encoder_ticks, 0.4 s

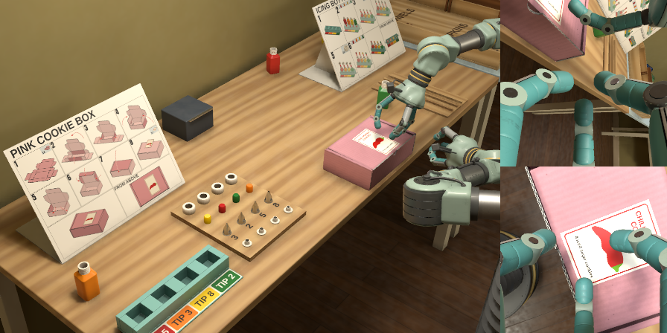R joints 101 44 -103 97 -99 65 -82, 584 -158 126, 27 39 -88, 46 -85 -23, 53, tips 0 -35 147, 29 17 147, -30 18 147. L joints 83 15 -105 133 27 -85 -57, 443 -133 135, 65 -68 -34, 32 -16 93, 22, tips 0 19 147, 16 -9 147, -16 -9 147. Torso joints 309. Base. Camera 285 1408 1123, 34 -73 -59, -90 -43 1
3199,2546,878,3149,926,2792,1113,53,0,-35,147,29,17,147,-30,18,147,2990,2218,858,3557,2351,1081,1398,22,0,19,147,16,-9,147,-16,-9,147,309,0,0,2048

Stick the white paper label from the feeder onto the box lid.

3260,2622,886,3148,974,2874,1001,59,0,-38,147,32,18,147,-32,19,147,2990,2218,858,3557,2350,1082,1398,21,0,19,147,16,-10,147,-16,-9,147,309,0,0,2048
